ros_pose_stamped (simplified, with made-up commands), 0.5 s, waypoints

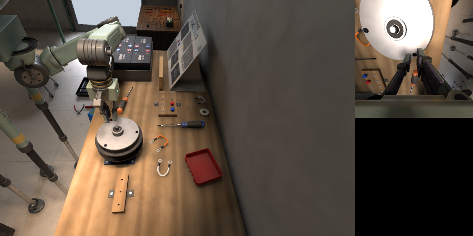R 538 -256 120, 0 0 -100, -99 17 0, 14. Camera 649 -766 636, 18 66 -73, 98 -19 7
pose: {position: {x: 0.5380, y: -0.2563, z: 0.1201}, orientation: {x: -0.646, y: 0.763, z: 0.001, w: 0.000}}
gripper: {position: 0.0140}

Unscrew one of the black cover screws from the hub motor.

pose: {position: {x: 0.5422, y: -0.2612, z: 0.1204}, orientation: {x: -0.102, y: 0.995, z: 0.001, w: 0.000}}
